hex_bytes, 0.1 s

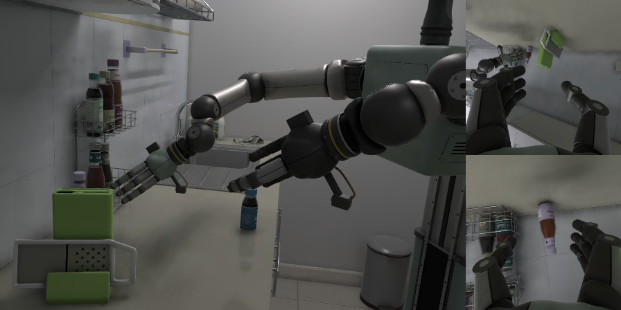R -253 364 1130, -79 62 1, -7 -7 -100, 93, tips 0 -56 145, 23 55 147, 0 54 147, -23 55 147. L 41 184 663, -68 52 51, -52 14 -84, 60, tips 0 40 145, 23 -37 146, 0 -38 147, -23 -38 146. Base. Camera 502, 1 22 97, 100 -6 0

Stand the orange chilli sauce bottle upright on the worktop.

7D98047E982A8057FB42E8008008008008008008008008008008008007FD7FC803800800800861800800800800800800800800800800800800800800800
